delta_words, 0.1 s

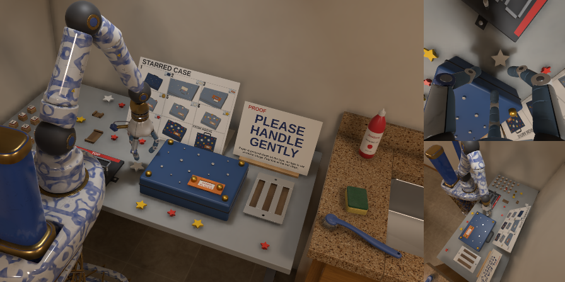R -157 1113 1284, 1 100 0, 27 0 96, 55, tips 0 -36 147, 31 18 147, -31 18 146. Base. Camera 1215, 6 63 77, 100 -9 0

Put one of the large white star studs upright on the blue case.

R left 11 down 35 away 6 ccw 10 open 1t500500499i500500500m500500500 B500500500
